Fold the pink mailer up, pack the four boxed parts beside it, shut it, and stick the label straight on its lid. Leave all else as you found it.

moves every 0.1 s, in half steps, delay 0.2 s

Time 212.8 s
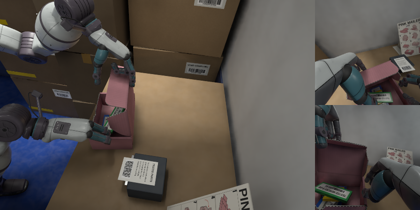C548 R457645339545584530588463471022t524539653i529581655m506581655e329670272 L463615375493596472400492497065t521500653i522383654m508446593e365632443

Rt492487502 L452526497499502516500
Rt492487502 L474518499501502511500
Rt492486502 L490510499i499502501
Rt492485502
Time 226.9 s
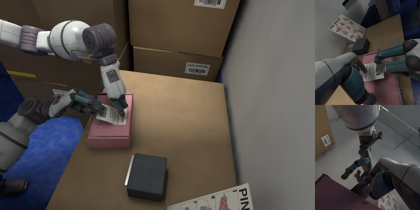C548 R451643366593534490534406497000t521548652i529564654m505566654e332669275 L466645376503598517451486586053t521492653i521393655m509445593e367625448

Ri500501500m500501500
Rt500499500i500501500m500502500
Rt500499500i500501500m500502500
Rt500494500i500505500m500505500 Li500496500
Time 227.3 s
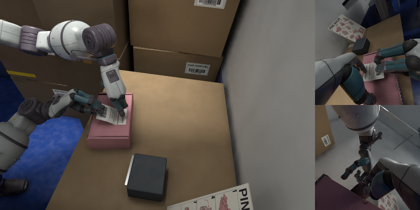C548 R451643366593534490534406497000t521547653i529565654m505567654e332669275 L466645376503598517451486586053t521492653i521393655m509445593e367625448

Rt500490500i501510500m500508500
Rt501490500
Rt501492500
Ri500502501
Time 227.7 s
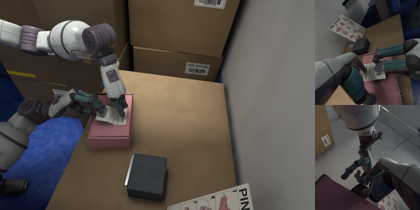C548 R451643366593534490534406497016t521538653i529574654m505575654e332669275 L466645376503598517451486586053t521492653i521392655m509445593e367625448

Rt501498501m501501500
R496500502
R484498499t501500501
R473496500 Li501496499
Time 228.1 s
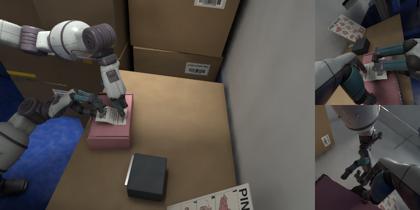C548 R450643366593534490534406497022t521534653i530576655m506576654e332669275 L466645376503598517451486586053t521492653i521392655m509445593e367625448

R462494501t500503500 Li500495499
R452484494500504500500t500504499
R447472482501512501500t499504499e468510503 Li500497500
R452460473502516504500t499504500 L492510500
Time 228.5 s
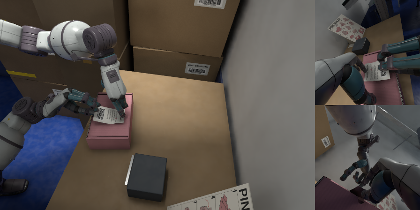C548 R443641366593534489534406497021t522535654i530576655m506577654e327671274 L466646376503598517451486586054t521492653i522390654m509445593e367625448

R461450465502518504500t499503500 L477510498i500499501
R473450465500518503500t500498500i500505500m500504500 L456510498
R480460471500514503500t500493500i500509500m500508500 L436512499i502502501
R488476481500510500500t500490500i500511500m500510500 L423512499i502504501
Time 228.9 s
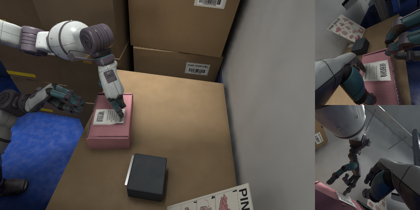C548 R434631359590537479536407492019t521538653i530577655m506578654e321672277 L462646376503598517450486586056t521492653i520387654m509445593e364627450

Rt500489500i500511500m500511500 L419512497i503506501
R501498499500502500500t500491500i500509500m500509500 L441514485
L478512464i503507501
L519508461
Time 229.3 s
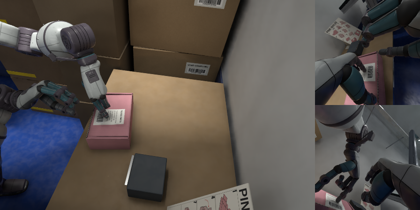C548 R432628356589537475536407490045t521526653i530591655m506591654e320673278 L447646374504598517450487586055t521493653i521390655m509445593e356631456

L553508477i502501500
L573508496i501495500
L581506503i500493500
L572508516i499492500
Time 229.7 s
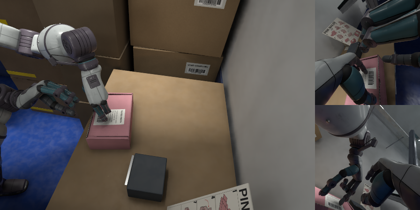C548 R432628356589537475536407490049t521523653i530593655m506593654e320673278 L456646369502598517451486586050t522493653i524399655m509445593e363629449

L553508534i498491500
L527510554i497491500
L502510566i497494499
L475512558
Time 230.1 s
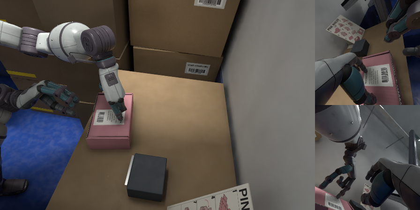C548 R432628356589537475536407490049t521523653i530593655m506593654e320673278 L466645375502599517451486586055t521492653i523389655m509445593e367625447

L445512531i499504500
L427512507i500506501e458516541
L421510499i501508501
L428510500i502509501
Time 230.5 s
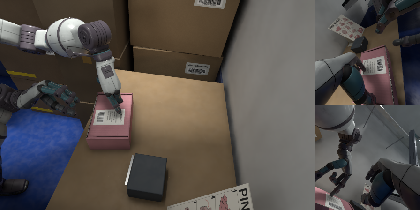C548 R432628356589537475536407490049t521523653i530593655m506593654e320673278 L457646382503598517450487586057t521493653i519384653m509445593e359628456

L445510502i503510501
L466498502502498504500i503508501
L486476504502496504500
L509452508500490500500i501502500
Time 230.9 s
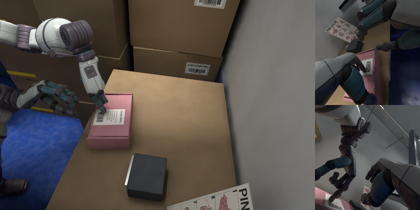C548 R432628356589537475536407490049t521523653i530593655m506593654e320673278 L445646382503598517450486585053t521493653i521393655m509445593e352630461

L529438515494478495500i499497500
L539446522490468491500i499496500
L544460526488466489500
L544472526487466488500
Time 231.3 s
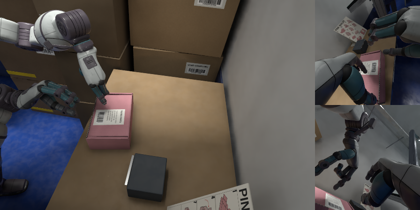C548 R432628356589537475536407490049t521523653i530593655m506593654e320673278 L450635385504599514437492578053t521493653i521393655m509445593e355627462

L542476525488464486500
L537478522491468489500
L528482517492476491500
L520490510495484493500
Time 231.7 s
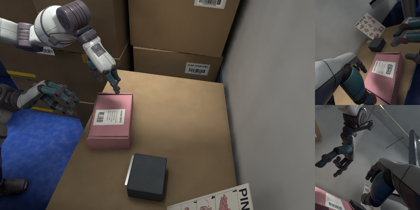C548 R432628356589537475536407490049t521523653i530593655m506593654e320673278 L459629389509599507420503560053t521493653i521392655m509445593e354629462

hold
L501500501
hold
hold
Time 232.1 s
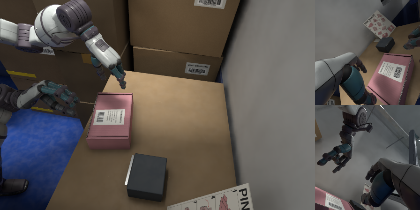C548 R433628356589537475536407490049t521523653i530593655m506593654e320673278 L462628391511599505416507554053t521493653i521392655m509445593e353629461

L500500500
L499500499500502500500
R497498495t500496500i500503500m500504500 L489506485503510503500
R492496491t500494500i500505500m500505500 L474512469507520507500
R489494485e496498483 L459518447512532511500
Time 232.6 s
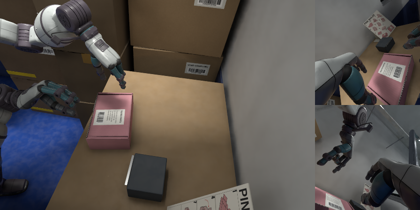C548 R432628356589537475536407490050t521523653i530593655m506593654e320673278 L461628390511599505417507555053t521493653i521392655m509445593e354629461

R486494480500502500500e496498480 L448522432515542513500
R486494477e490498481 L444526425515548516500
R487494478 L444532428515546516500
R489492482 L455550446511534512500
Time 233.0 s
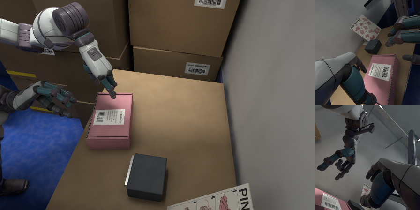C548 R430627352589537474536407490060t521518653i530598655m506598655e318673274 L452632379506599513433495574053t521493653i521392655m509445593e358628458

R491496486 L466570466506520508500
L481564485
L496540496
L501520501
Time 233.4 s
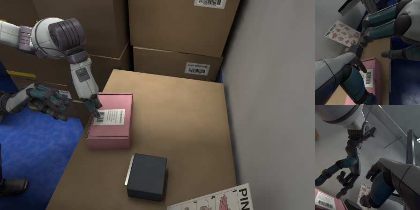C548 R428626349589538474536407490060t521518653i530598655m506598655e316673272 L443644369502598519451484586053t521493653i521392655m509445593e357631455

L499514507
L500512521
R503502500 L502512534i501499500
L502512545
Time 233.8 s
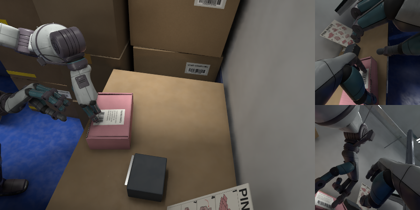C548 R428625349589537474536407489060t521518653i530598655m506598655e316673272 L443646369503598517452486586054t521493653i521391655m509445593e356631456

L500512548i500504500
L498512547
L499510543i500507501
L502508528i500508501
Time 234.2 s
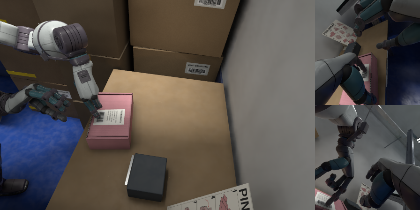C548 R428625349589537474536407490060t521518653i530598655m506598655e316673272 L443646377503599517452487587056t521493653i521387654m509445593e352631461

L502504515
L506484508i500507501
L515462508501494501500
L532440512496482496500i501500500
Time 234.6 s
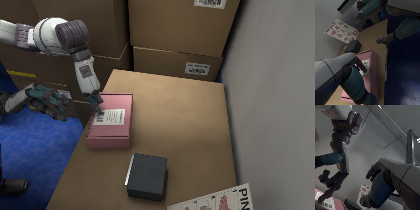C548 R428626349589537474536407490060t521518653i530598655m506598655e316673272 L443646382503598517452486586053t521493653i521393655m509445593e352629463

L546434520491472492500i500497500
L554440524489466488500
L552456523489464488500i500498500
L552464523489464488500
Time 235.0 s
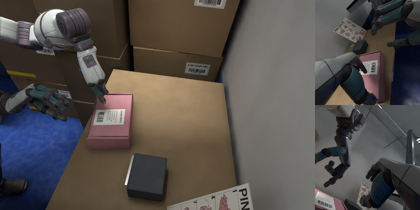C548 R428625349589537474536407489060t521518653i530598655m506598655e316673272 L450634385504599513439492579053t521493653i521394655m509445593e355626462

L552466523489466488500
L542472519489472488500
L529480513492480491500
L516490506497488495500
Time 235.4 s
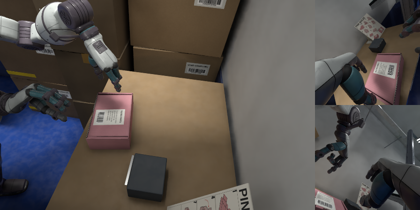C548 R428626349589537474536407490060t521518653i530598655m506598655e316673272 L462626390509599507421503561053t521493653i522392655m509445593e356626461

hold
hold
hold
hold
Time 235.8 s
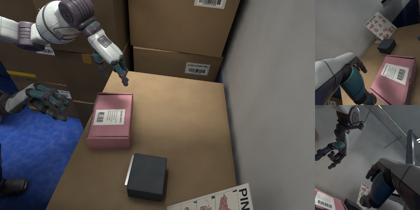C548 R428626349589537474536407490060t521518653i530598655m506598655e316673272 L465624391512599505417507555053t521493653i522392655m509445593e356627461

hold
hold
hold
hold
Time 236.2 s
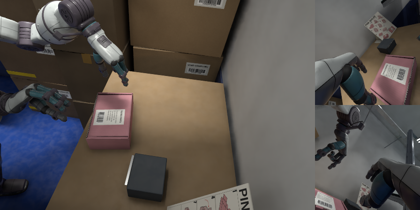C548 R428626349589537474536407490060t521518653i530598655m506598655e316673272 L465624391512599505417507555053t521493653i522392655m509445593e356627461

hold
hold
hold
hold
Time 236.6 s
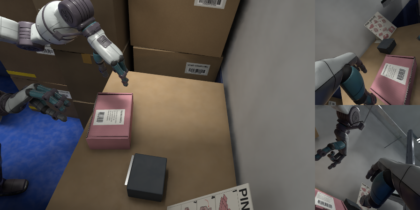C548 R428626349589537474536407490060t521518653i530598655m506598655e316673272 L465624391512599505417507555053t521493653i522392655m509445593e356627461

done
